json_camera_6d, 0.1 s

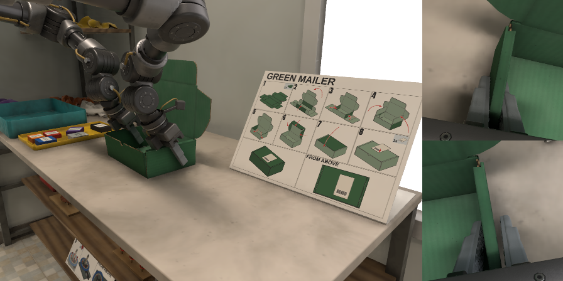R -89 54 936, 43 75 50, 67 12 -74, 20. L -245 -4 1112, 39 72 57, 65 23 -73, 9. Base. Camera 354, 0 -96 -29
{"right": {"position": [-0.089, 0.054, 0.936], "rotation": [0.613, -0.648, 0.452, 0.666, 0.115, -0.737], "gripper": 0.020}, "left": {"position": [-0.245, -0.004, 1.112], "rotation": [0.655, -0.653, 0.379, 0.649, 0.230, -0.725], "gripper": 0.009}, "base": [0.000, 0.000, 0.000]}

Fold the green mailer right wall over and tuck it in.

{"right": {"position": [-0.085, 0.067, 0.941], "rotation": [0.598, -0.682, 0.422, 0.649, 0.102, -0.754], "gripper": 0.019}, "left": {"position": [-0.243, 0.010, 1.119], "rotation": [0.664, -0.664, 0.344, 0.655, 0.295, -0.696], "gripper": 0.008}, "base": [0.000, 0.000, 0.000]}
